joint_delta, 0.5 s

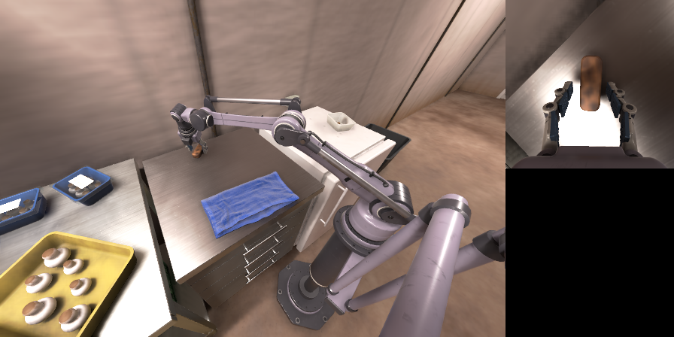R joints -19 65 98 -19 78 75, 702 160 41, 29 -23 -93, -79 -60 -10, 60. Camera 59 422 521, 52 -51 -69, -70 -72 0

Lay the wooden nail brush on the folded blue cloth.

R501502502500500499466
